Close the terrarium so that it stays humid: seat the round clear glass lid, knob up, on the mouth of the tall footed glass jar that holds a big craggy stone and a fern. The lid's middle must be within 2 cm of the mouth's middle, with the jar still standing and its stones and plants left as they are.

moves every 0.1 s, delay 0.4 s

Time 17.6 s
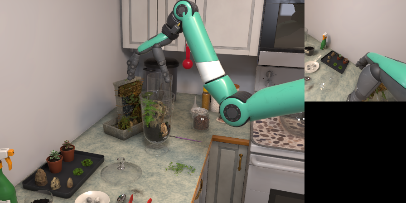C520 R497571521500600500405500532119t521486652i530630654m506630655

hold
R500504498500502501500t500504501i500495501m500495500
R499511496499504503500t500505501
R499518493498508506500t500510501i500490501m500490500
R499523491497514509500t500513500i500488500m500488500
R499527490495518512500t500512500i500489500m500488500
R500531489494521514500t500511500i500490500m500488500
R500532488495523515500t500512500i500489500m500488500
R499533487495524515500t500513500i500489500m500488500
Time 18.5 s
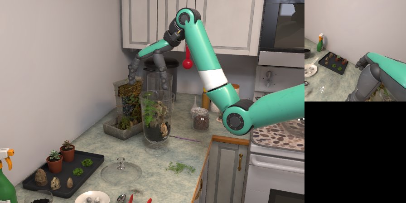C520 R497577519493600498409494541107t522494653i530621655m506623654

R499533487494523515500t500505500i500491500m500495500
R499533486495523515500t500503500i500496500m500495500
R499533486495523515500t500499500i500500499m500499500
R499534486495523515500t500507500i500497500m500497500
R498534486495523515500t500501500i500499500m500498500
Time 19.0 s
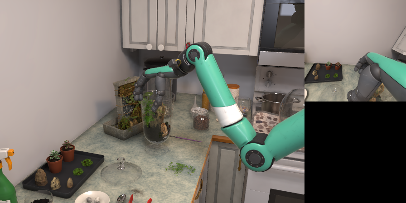C520 R495592513467594497435480573073t522511653i530604655m506605654

R498534485495523515500t500504500i500496500
R498534485494524515500t500511499i500492499m500494499
R497534485494524515500t499500500i500501500m500499500
R496533486495523515500t500498500i500503500
R497531487495523515500
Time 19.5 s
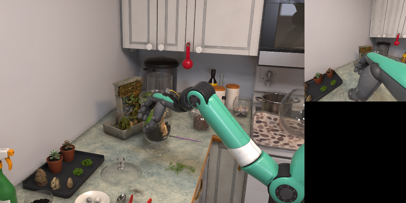C520 R493610506441581508480476595062t522517653i530599655m506601655

R497527488495522514500
R497523489495520512500
R498517492496515510500
R498511495497509506500
R499507497498505503500
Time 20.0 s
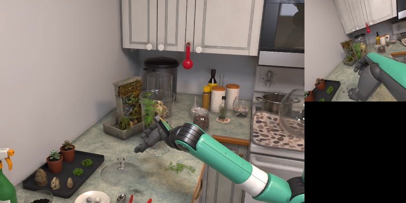C520 R491629498428561533534489594061t521518653i530599654m506599655

hold
hold
hold
R492508506t500504500i500497500m500497500
R483517512t500505500i500492500m500495500
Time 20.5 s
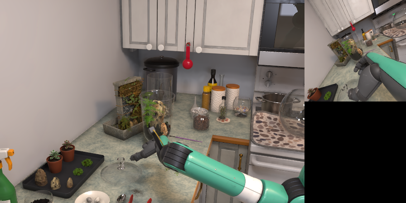C520 R491635496428553545553500585061t521517653i530599654m506599655

R477522515t500505500i500494500m500495500
R475524516t500504500i500495500m500495500
R474524517t500504500i500496500m500495500
R475521516i500495500m500495500
R480516513t500504500i500495500m500495500
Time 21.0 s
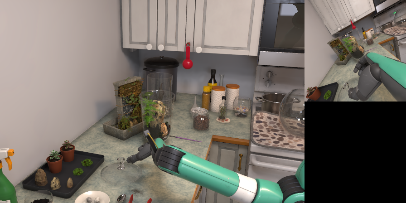C520 R487639498428553545553500585056t522520653i530597654m506596655

R485511510t500504500
R492506505t499500500i500501500m499500500
Rt500505499i500497499m500498499
Rt500502500i500499500m500499500
Rt500504500i500498500
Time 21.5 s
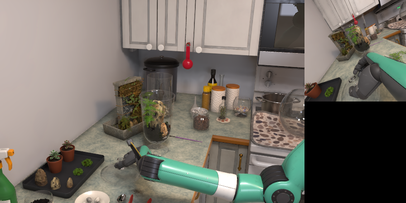C520 R473651507428553545553500585043t522525653i530588654m506589654

Rt501510498i500494499m500496499
Rt501520495i500487497m500492498
Rt502524493i500484496m500490497
Rt502521494i500489497
Rt502512497i500490498m500497500
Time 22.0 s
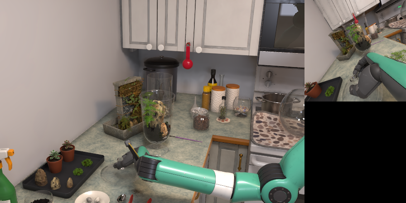C520 R472653508428553545553500585036t522530653i530586654m506587654

Rt501508498i499491498
Rt501505499i499493499m500501501
Rt501504500i499494499m500502501
R500498500t501506499i500493498m500500501
R500490500t502509498i500491498m500498500
R500478501t502508498i500492498m500498500
R501465502t502510498i500492498
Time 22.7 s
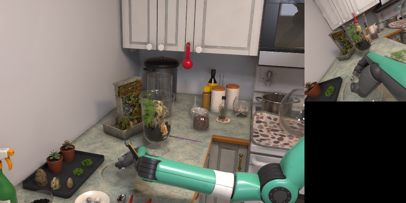C520 R472653508428553545553500585022t521537652i530581654m506578653

R502457503t503512497i500490497m500499499
R503453505t503515496i500488497m500497499
R505450507t504517495i499486496
R506449508t504520494i499485495m500496498
R506449509t504521494i499484495
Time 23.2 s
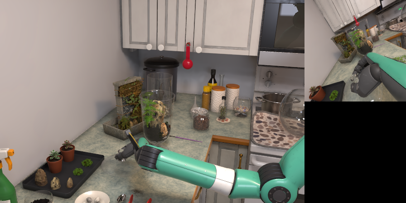C520 R472641509428553545553500585022t521537652i530581654m506578653

R506449509t504522494i500483495m500495499
R506449509
R506449509
R507449510
R510452514
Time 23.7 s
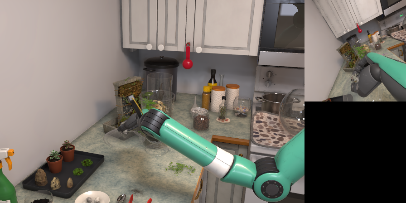C520 R475614513428553545553500585020t521538652i530580654m506576652

R514457520
R520466529
R525477535
R529489539
R530498540
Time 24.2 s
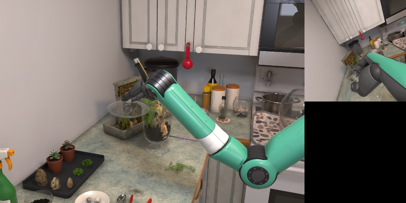C520 R480587519428553545553500585020t521538652i530580654m506576653

R530504541t505522493i499482494
R529505539
R525505534
R521506528
R515506520
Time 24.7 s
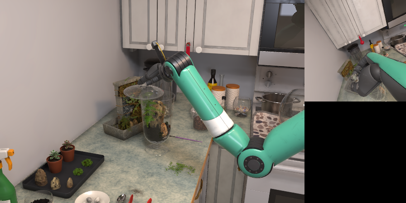C520 R495579540428553545553500585020t521538652i530580654m506576653

R510504513
R505501507
hold
hold
R501504499
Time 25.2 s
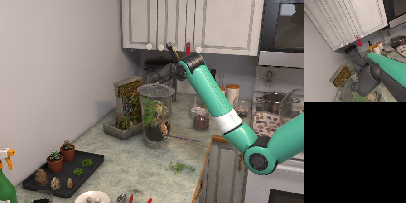C520 R506582556428553545553500585020t521538652i530580654m506576653

R501509499
R501511499
R500510500
R500508500
R500506500
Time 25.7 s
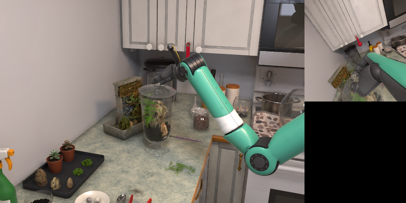C520 R507583557428553545553500585020t521538652i530580654m506576653

hold
hold
Rt502511497i500491497m500499499
R500503500t499500500i500499500m500499500
Rt500499500i500501500m500501500
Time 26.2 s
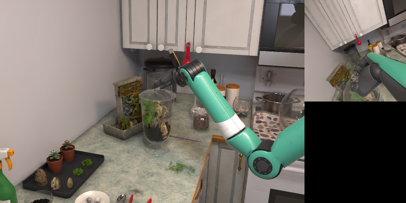C520 R507588557428553545553500585021t522537653i530581654m506576653

R500502500t500498500i500501500m500502500
Rt500498500i500502500m500503500
Rt500498500i500503500m500504501
Rt500492500i500509500m500511501
Ri500507500m500514502
Ri500504500m500516502
Rm500512502
R504499498t500496500i500502500m500512501
R511493493m500508500
R519484488t500494501i500505500m500503500
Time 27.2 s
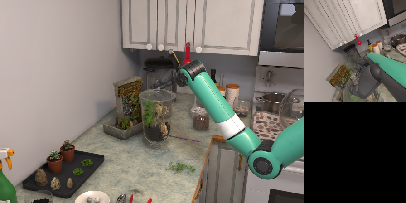C520 R507588557428553545553500585037t522529653i530589655m506584653

R525477485i500504500m500498500
R527472484t500493500i500506500m500499500
R527469484i500505500
R524470486t500495500i500505500m500502500
R519474488t500495500i500505500m500504500
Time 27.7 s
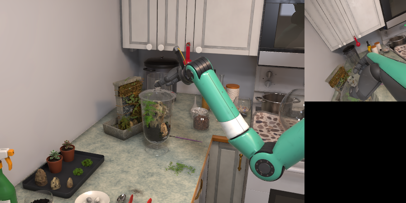C520 R514584553428553545553500585053t522523653i530593655m506600655

R512483492
R505493497
R501498500
hold
hold
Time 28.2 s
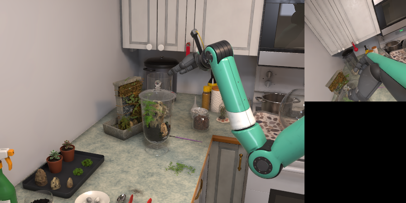C520 R526569545428553545553500585065t522515653i530601655m506601655

hold
hold
hold
hold
hold
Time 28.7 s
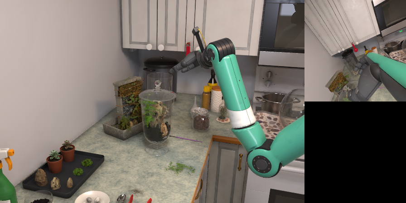C520 R527568544428553545553500585068t521514653i530602655m506602655

hold
hold
hold
hold
hold
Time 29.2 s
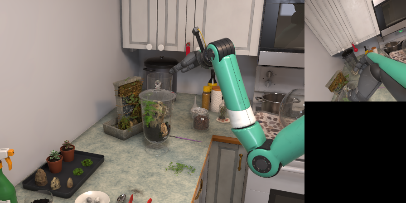C520 R527568544428553545553500585068t521514653i530602655m506602655

done
